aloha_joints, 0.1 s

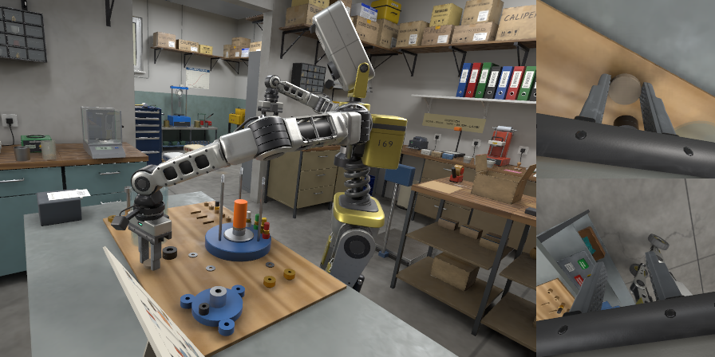R joints 107 70 -87 104 -79 107 -94, 400 -350 1151, 0 0 -100, -76 -65 0, 47. L joints 84 53 -116 50 -71 64 -122, 499 502 881, 0 0 -100, 91 -42 0, 36. Torso joints 484. Base. Camera 109 1113 1301, 18 -95 -26, -97 -21 9
[1.469, 0.933, -2.031, 0.868, -1.248, 1.120, -2.129, 0.33, 1.861, 1.220, -1.515, 1.814, -1.386, 1.862, -1.648, 0.42, 0.484, 0.000, 0.000, 0.000]

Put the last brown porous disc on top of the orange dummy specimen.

[1.567, 1.003, -2.046, 1.016, -1.307, 1.163, -2.054, 0.24, 1.861, 1.221, -1.514, 1.815, -1.386, 1.862, -1.648, 0.42, 0.484, 0.000, 0.000, 0.000]
